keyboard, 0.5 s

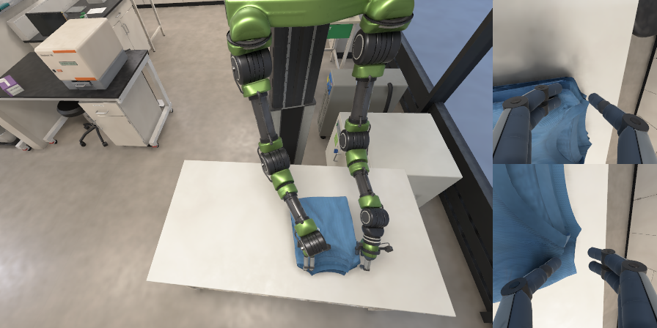R 184 1059 189, 1 93 -36, -8 -36 -93, 40, tips 0 -29 145, 12 27 147, -12 28 147. L 417 1059 190, 1 98 -20, -18 -20 -96, 40, tips 0 29 145, 12 -27 147, -12 -28 146. Base. Camera 1960, -6 83 56, 100 8 0

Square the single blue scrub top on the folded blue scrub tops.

R> a1 r19 k1 L> d1 r19 w1 j1
